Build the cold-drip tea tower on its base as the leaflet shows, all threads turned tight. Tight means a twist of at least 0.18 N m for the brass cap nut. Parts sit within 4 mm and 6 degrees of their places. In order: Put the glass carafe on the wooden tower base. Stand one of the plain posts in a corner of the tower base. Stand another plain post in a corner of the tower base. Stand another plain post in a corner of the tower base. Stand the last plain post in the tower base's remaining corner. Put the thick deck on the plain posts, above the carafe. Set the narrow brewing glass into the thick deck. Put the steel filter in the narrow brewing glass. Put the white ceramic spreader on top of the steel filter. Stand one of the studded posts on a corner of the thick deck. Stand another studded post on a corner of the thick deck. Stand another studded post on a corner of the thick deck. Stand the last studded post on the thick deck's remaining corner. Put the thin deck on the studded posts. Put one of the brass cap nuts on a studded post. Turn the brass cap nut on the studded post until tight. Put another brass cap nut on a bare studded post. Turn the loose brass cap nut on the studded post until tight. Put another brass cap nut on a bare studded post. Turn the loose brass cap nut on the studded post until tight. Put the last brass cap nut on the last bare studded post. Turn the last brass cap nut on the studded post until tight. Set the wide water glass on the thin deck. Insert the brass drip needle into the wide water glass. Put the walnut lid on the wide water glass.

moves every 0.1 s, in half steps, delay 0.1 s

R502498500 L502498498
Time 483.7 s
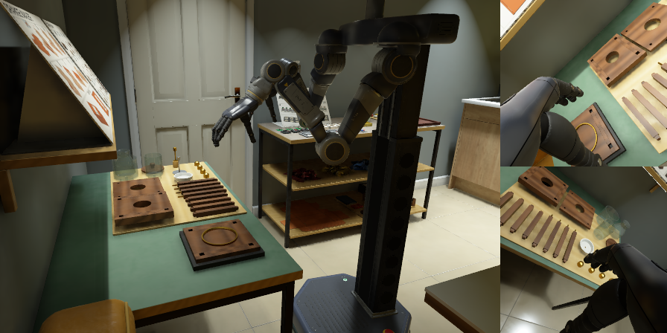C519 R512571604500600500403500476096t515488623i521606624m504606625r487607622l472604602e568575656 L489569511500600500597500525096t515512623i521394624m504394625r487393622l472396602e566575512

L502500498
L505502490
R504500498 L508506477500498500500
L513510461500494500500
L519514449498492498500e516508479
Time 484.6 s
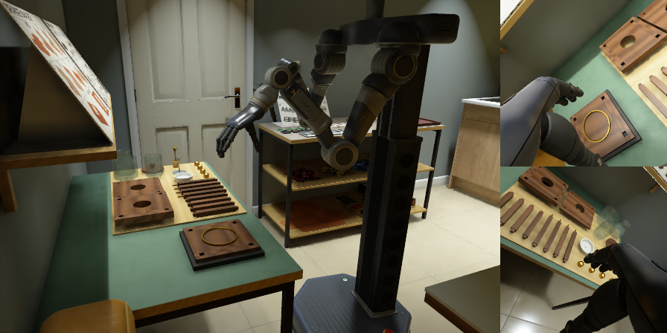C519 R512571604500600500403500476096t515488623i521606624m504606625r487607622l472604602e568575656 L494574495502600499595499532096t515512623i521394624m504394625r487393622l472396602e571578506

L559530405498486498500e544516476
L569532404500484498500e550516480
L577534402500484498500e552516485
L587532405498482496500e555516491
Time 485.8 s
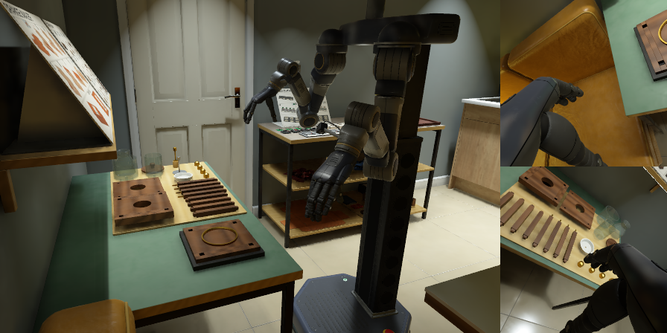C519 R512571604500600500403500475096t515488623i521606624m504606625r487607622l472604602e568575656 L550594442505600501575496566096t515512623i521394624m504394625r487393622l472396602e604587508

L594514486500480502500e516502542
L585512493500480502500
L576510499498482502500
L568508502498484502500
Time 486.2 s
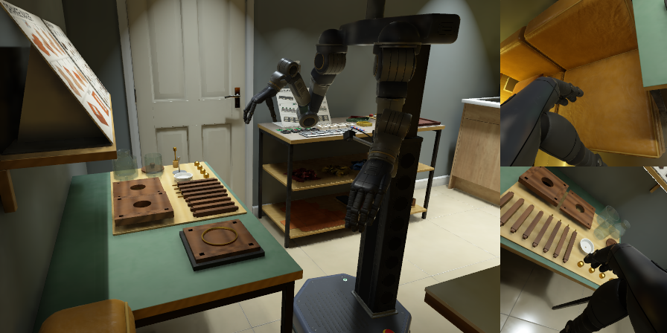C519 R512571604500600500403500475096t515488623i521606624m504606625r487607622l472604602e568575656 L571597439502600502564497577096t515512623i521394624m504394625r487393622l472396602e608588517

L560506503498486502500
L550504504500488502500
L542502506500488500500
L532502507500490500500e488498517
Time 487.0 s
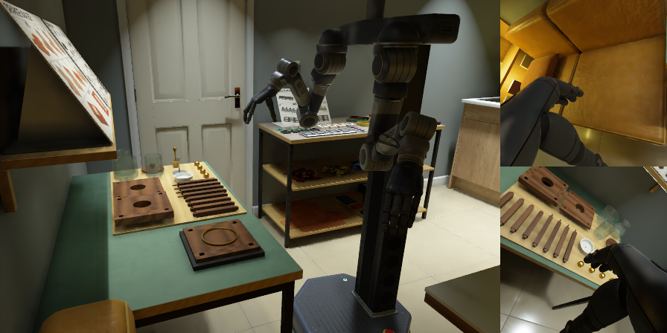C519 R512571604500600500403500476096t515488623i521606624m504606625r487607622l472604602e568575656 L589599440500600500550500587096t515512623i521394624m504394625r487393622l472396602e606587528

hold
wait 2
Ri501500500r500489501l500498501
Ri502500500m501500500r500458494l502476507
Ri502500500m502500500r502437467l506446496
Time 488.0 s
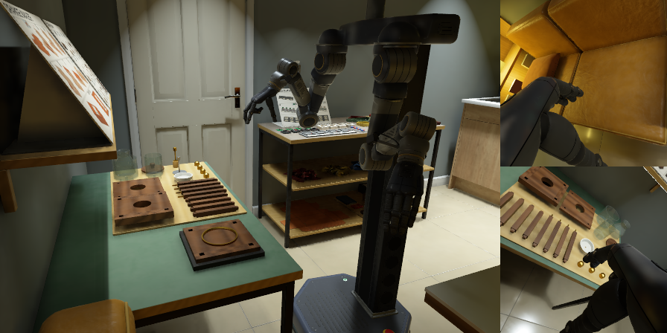C519 R512571604500600500403500476096t515488623i523606624m506606625r490540572l479538570e568575656 L589599440501600500550500587096t515512623i521394624m504394625r487393622l472396602e606587528

Rr500500495l500501494
Re496488518
Rr500500498e492468543
Rr500500499e491454557
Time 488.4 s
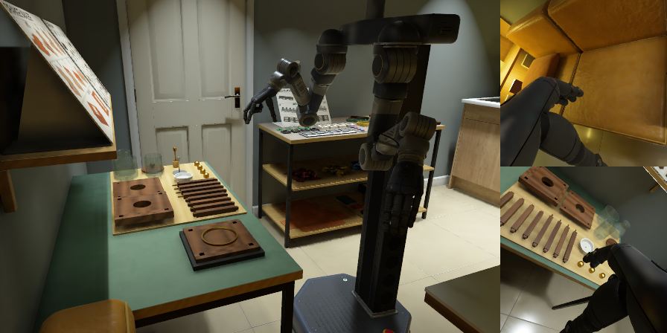C519 R512571604500600500403500475096t515488623i523606624m506606625r490540567l479539560e567574657 L589599440501600500550500587096t515512623i521394624m504394625r487393622l472396602e606587527

Re491448559
Re489442557
R502498500e487438553
Re487434551
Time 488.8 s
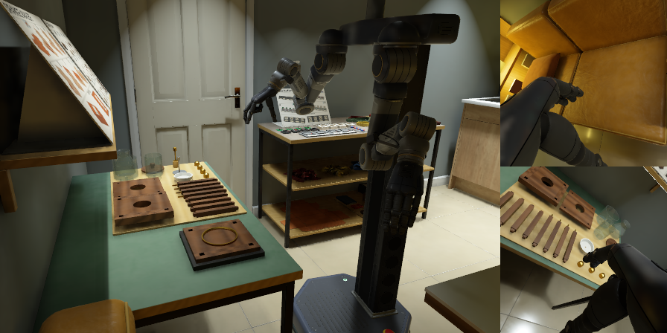C519 R512571604500600500403500475096t515488623i523606624m506606625r490540566l479539560e565563670 L589599440501600500550500587096t515512623i521394624m504394625r487393622l472396602e606587527

Re488430547
Re488426541
Re489422537
Re489420533
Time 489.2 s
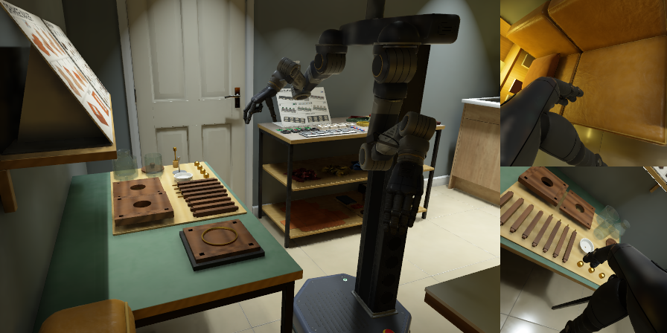C519 R512571604500600500403500476096t515488623i523606624m506606625r490540566l479539560e562547680 L589599440501600500550500587096t515512623i521394624m504394625r487393622l472396602e606587527

Re488418527
Re486416521
Re489428513
hold
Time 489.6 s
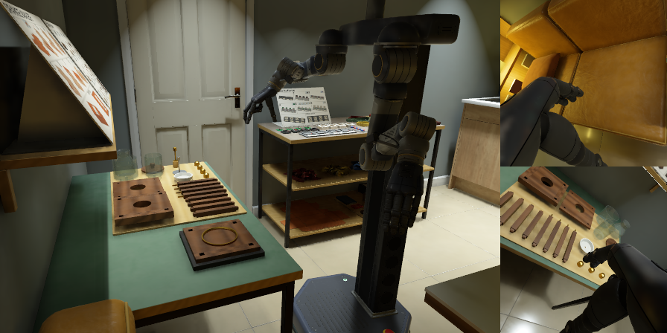C519 R512571604500600500403500476096t515488623i523606624m506606625r490540566l479539560e559529686 L589599440501600500550500587096t515512623i521394624m504394625r487393622l472396602e606587527

hold
hold
B505499504
B516496511
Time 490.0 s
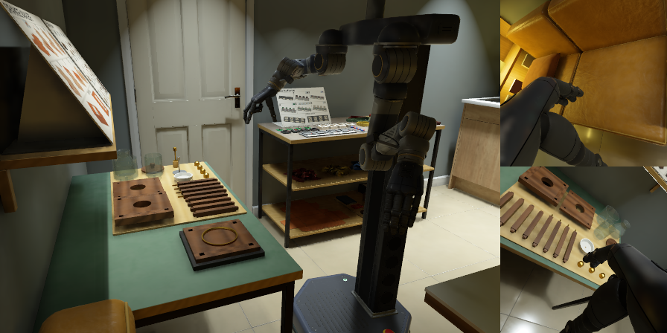C519 R512571604500600500403500475096t515488623i523606624m506606625r490540566l479539560e557524687 L589599440500600500550500587096t515512623i521394624m504394625r487393622l472396602e606587527

B530492520
B541490528
B548488533
B551488535
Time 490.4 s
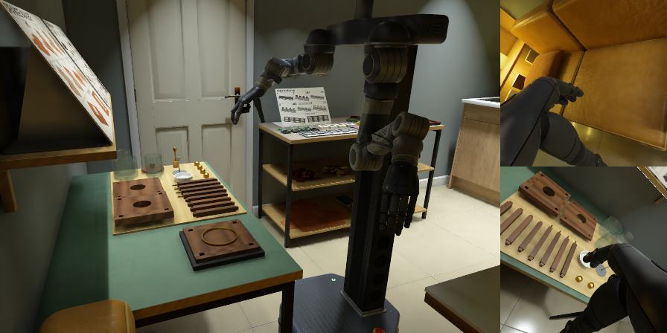C519 R496571597500600500405500469096t515488623i523606624m506606625r490540566l479539560e540524684 L584599439500600500544500590096t515512623i521394624m504394625r487393622l472396602e597587527

B551488534
B546489531
B537491526
L508500501500500502500 B525494518
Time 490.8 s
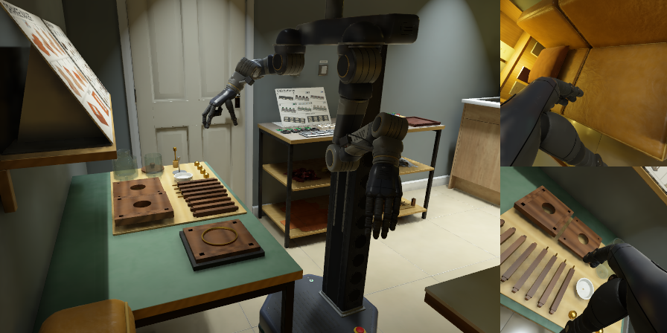C519 R470571584501600500409501459096t515488623i523606624m506606625r490540566l479539560e506524675 L574599435501600500535500594096t515512623i521394624m504394625r487393622l472396602e578587525

B512497509
hold
hold
hold
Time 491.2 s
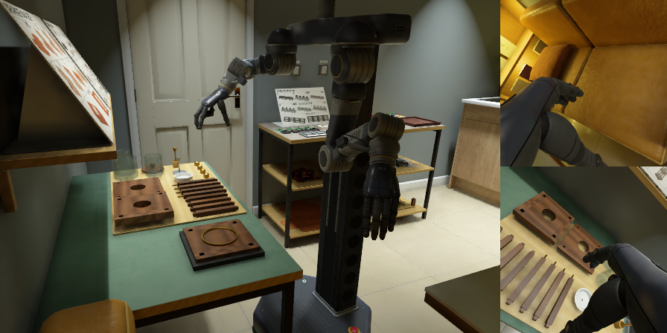C519 R466571581500600500410500457096t515488623i523606624m506606625r490540566l479539560e496524671 L573599435500600500532500595096t515512623i521394624m504394625r487393622l472396602e573587524

hold
hold
hold
hold
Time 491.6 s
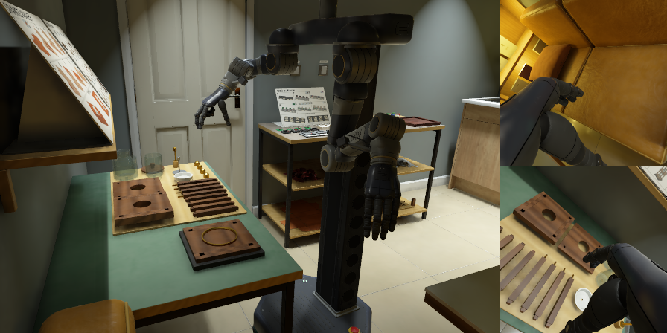C519 R466571580500600500410500457096t515488623i523606624m506606625r490540566l479539560e495524671 L573600435500600500532500595096t515512623i521394624m504394625r487393622l472396602e573587524

hold
hold
hold
R500506500e498506500 L500506500e500506500
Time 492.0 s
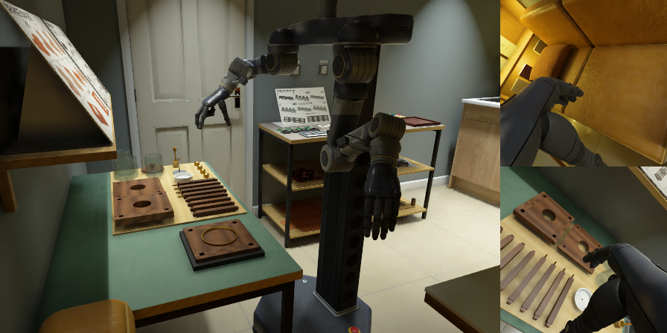C519 R466571581500600500410500457096t515488623i523606624m506606625r490540566l479539560e495524671 L573599435500600500532500595096t515512623i521394624m504394625r487393622l472396602e573587524

R502520500e500520500 L500520500e500520500
R502536500e500536500 L502536500e500534500
R502546500e502546500 L502548500e500540504
R502548500e502548500 L502550500e497540506
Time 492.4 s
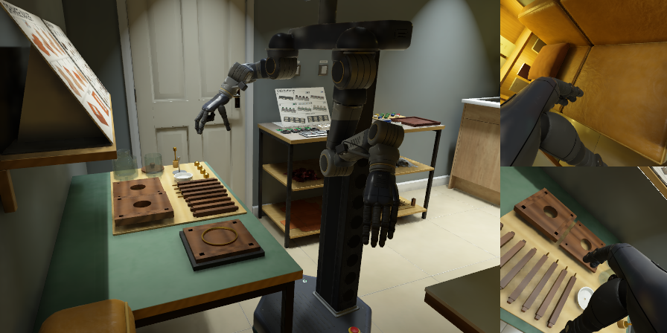C519 R466578580500600500410500457096t515488623i523606624m506606625r490540566l479539560e496532671 L573607435500600500532500595096t515512623i521394624m504394625r487393622l472396602e573593524

R504544500e500544500 L502544500e498540502
R504540500e500540500 L504540500e500540500
R502530500e498534500 L504532500e502540496
R502516500e496522500 L502516500e503532492
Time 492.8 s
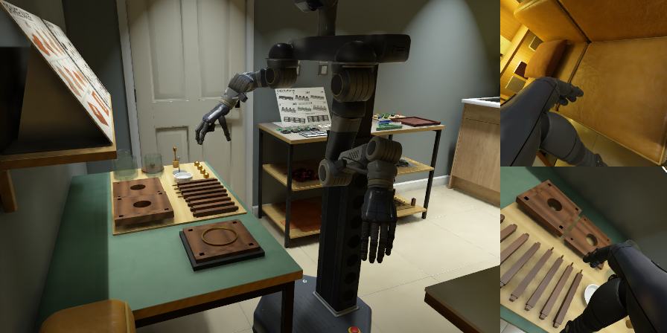C519 R466587580500600500410500457096t515488623i523606624m506606625r490540566l479539560e496539671 L573615435500600500532500595096t515512623i521394624m504394625r487393622l472396602e573600525

hold
L502500500
hold
hold
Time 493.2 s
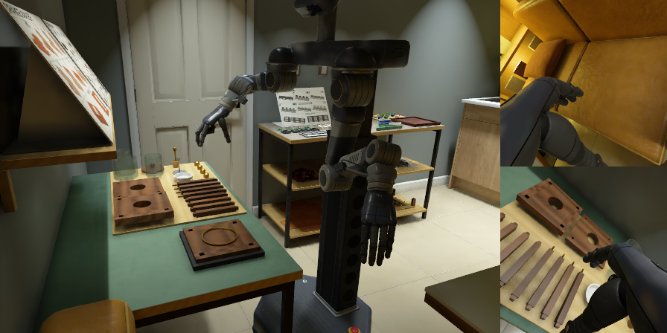C519 R466588580500600500410500457096t515488623i523606624m506606625r490540566l479539560e495541671 L573616435500600500532500595096t515512623i521394624m504394625r487393622l472396602e573604523

R483500507500502500500t500502501i500497501m500498500
R463502515500506500500t500510501i500492501m500490500
R442504525500510500500t500511501m500488500
R425504531500512500500t500506500i501495500m500495500
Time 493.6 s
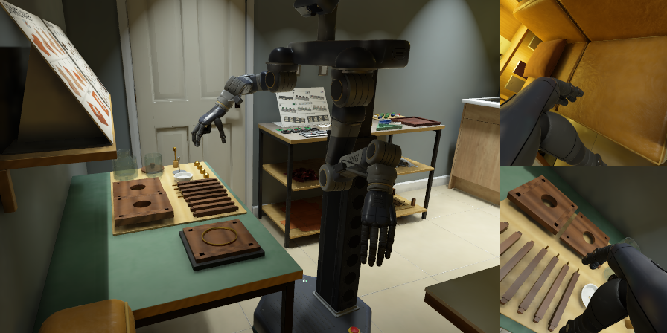C519 R458589583501600500408501461086t515497624i523598626m506597625r490540566l479539560e497541672 L573617435500600500532500595096t515512623i521394624m504394625r487393622l472396602e573604524

R414504537500512500500t500504500i501496500m500496500e504494502
R408506536500512502500t500505501i500498500e498494502
R406506536500514502500t500512501i499495501m500493500r500501498l500500498e488498495
R408504536500514502500t499500500i500498500m500499500r500501500l501500500e483498490
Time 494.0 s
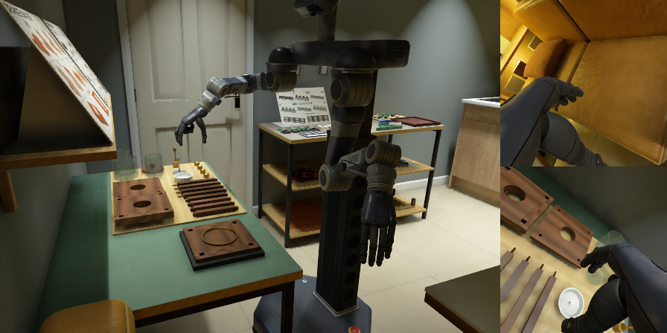C519 R438590592501600500405501470074t515504625i523594626m506593625r490540566l478539559e496540671 L573617435500600500532500595096t515512623i521394624m504394625r487393622l472396602e573604524

R408504538500514502500
R408506538500514502500t500494499r500500501l500500501
R408506536500514500500
R408506536500514500500e466498477
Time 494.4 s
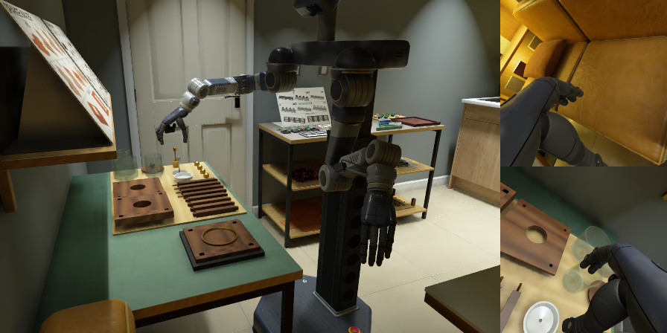C519 R419592599501600500402501479077t515501624i524593625m506593625r490541566l479539560e492541669 L573616435500600500532500595096t515512623i521394624m504394625r487393622l472396602e573604523

R408504536500514502500e464494475
R406504538500514502500e464498473
R406504536500514502500e461504466
R408506536502514502500e459502462
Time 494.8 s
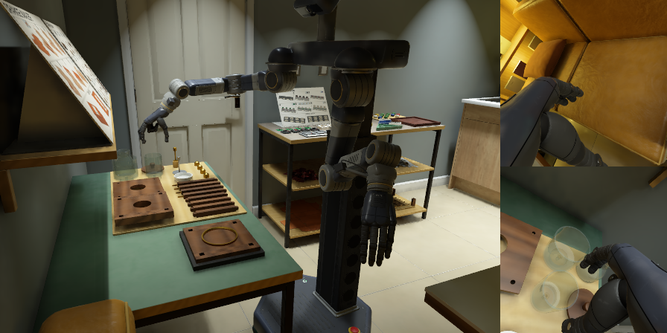C519 R398593607501600499401501490078t515500624i524593625m506593625r490541566l479539560e484540664 L573617435500600500532500595096t515512623i521394624m504394625r487393622l472396602e573604524

R408506536502514502500e456500456
R408504536500514502500e454500450
R408504536500514502500e453498442
R409506534502514502500
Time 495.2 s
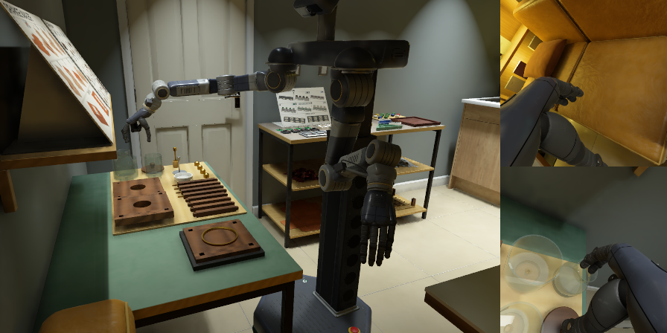C519 R377595616501600499400501500078t515500624i524593625m506593625r490541566l479539560e475540654 L573616435500600500532500595096t515512623i521394624m504394625r487393622l472396602e573604524

R419516529502514504500
R438528523502510502500
R465534515502506502500
R488532505
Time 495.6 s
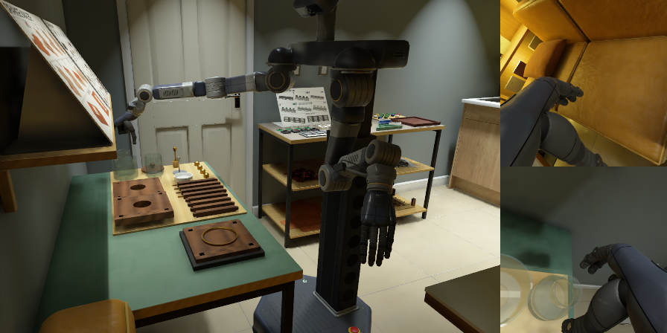C519 R360601622501600500400501509078t515500624i524593625m506593625r490541566l479539560e463542635 L573617435500600500532500595096t515512623i521394624m504394625r487393622l472396602e573604524

R498520502
hold
hold
hold
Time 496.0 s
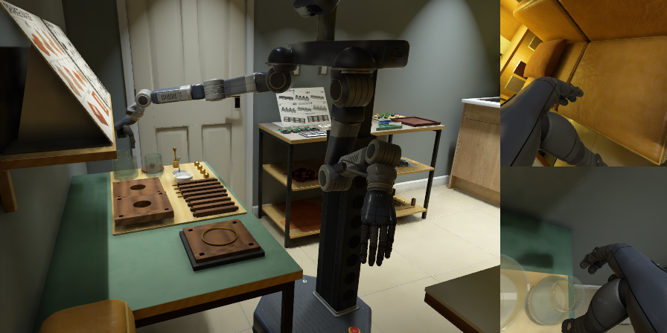C519 R360603623500600500400500509078t515500624i524593625m506593625r490541566l479539560e463544634 L573616435500600500532500595096t515512623i521394624m504394625r487393622l472396602e573604524

hold
hold
R504496498
R506494499
hold
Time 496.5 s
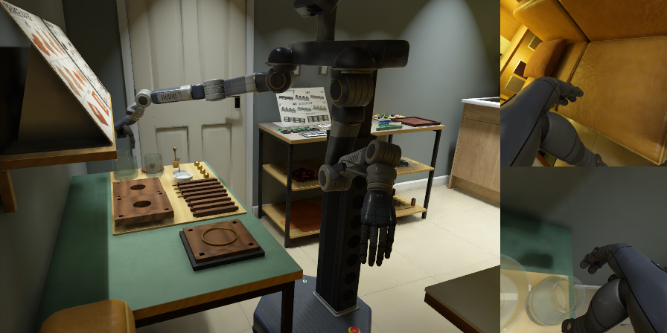C519 R360603622500600500400500509078t515500624i524593625m506593625r490541566l479539560e463544634 L573617435500600500532500595096t515512623i521394624m504394625r487393622l472396602e573604524

hold
hold
R502510496
R503524494
R503528494
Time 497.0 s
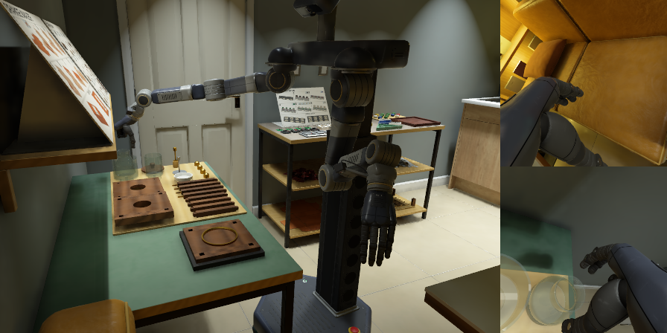C519 R360604622500600500400500509078t515500624i524593625m506593625r490541566l479539560e463544634 L573617435500600500532500595096t515512623i521394624m504394625r487393622l472396602e573604524

R502524496
R504522498
R504520500
R504512500
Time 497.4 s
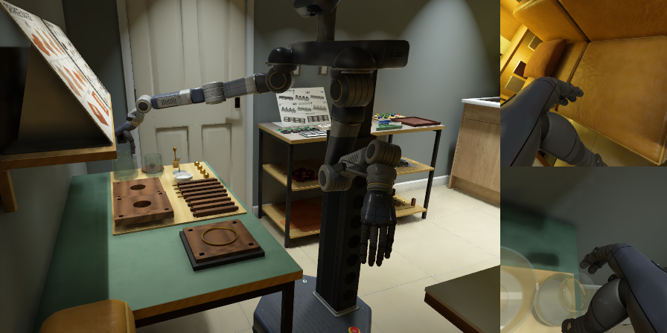C519 R360610621500600500400500509078t515500624i524593625m506593625r490541566l479539560e463547632 L573617435500600500532500595096t515512623i521394624m504394625r487393622l472396602e573604524

hold
hold
hold
Rt500506500i500495500m500495500
hold
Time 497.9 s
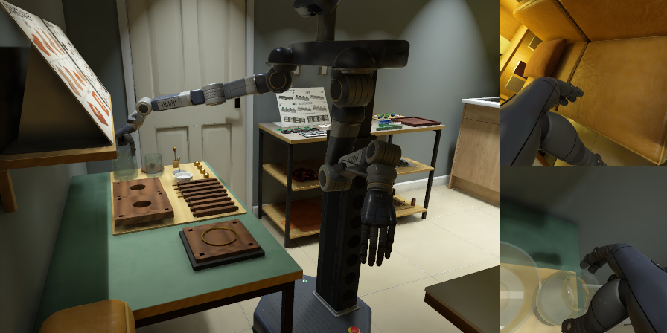C519 R360612622500600500400500509077t515500624i524593625m506593625r490541566l479539560e463548631 L573617435500600500532500595096t515512623i521394624m504394625r487393622l472396602e573604524

Rt500506500i500495500m500495500
Rt500506500i500495500m500495500
Rt500506500i500495500m500495500
Rt500505500i500495500m500495500
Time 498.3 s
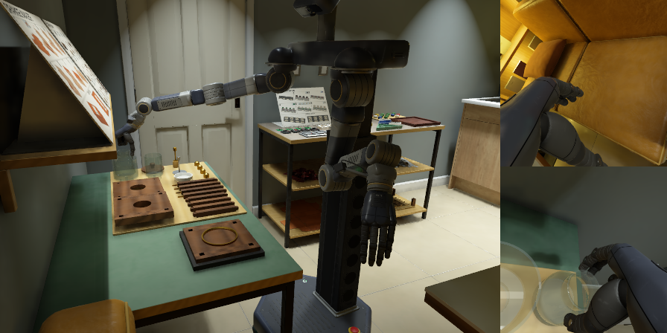C519 R360612622500600500400500509062t515508624i524585625m506586625r490541566l479539560e463548631 L573617435500600500532500595096t515512623i521394624m504394625r487393622l472396602e573604524

Rt500505500i500495500m500495500
Rt500504500i500495500m500495500
Rt500504500i500495500m500495500
Rt500504500i500495500m500495500
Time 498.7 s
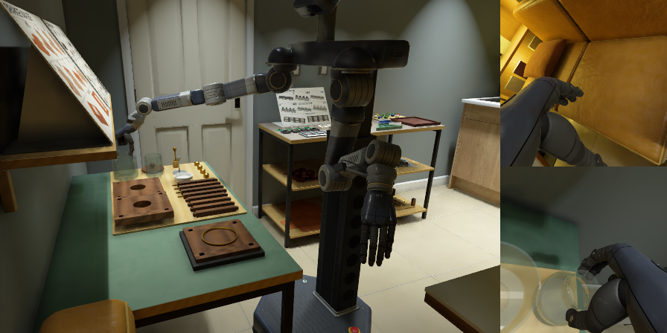C519 R360612622500600500400500509051t515514624i524579625m506580625r490541566l479539560e463548631 L573617435500600500532500595096t515512623i521394624m504394625r487393622l472396602e573604524

Rt500499500i499500500m500495500
Rt500503500i500498500m500499500
Rt501512499i499495499m500496499r500500498l500500498
Rt501520497i499491499m500493498r500500497l501500497
Rt501521496i499490498m500491497
Rt501521496i499488498m500490497r500500497l501501497
